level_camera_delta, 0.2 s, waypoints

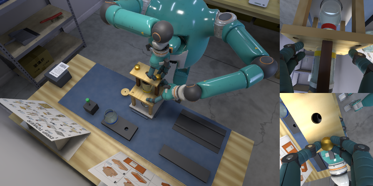R 64 608 471, 0 100 0, 78 0 62, 17, tips 0 -18 145, 12 16 146, -12 16 146. L 53 751 481, -63 63 45, -53 8 -85, 93, tips 0 56 145, 12 -54 146, -12 -53 147. Base. Camera 943, -2 85 53, 100 3 0

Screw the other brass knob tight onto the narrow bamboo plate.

R499500500499559500485t500524489i500482493m500480492 L501509500500500499503t500503500i500499501m500500500 B500500500
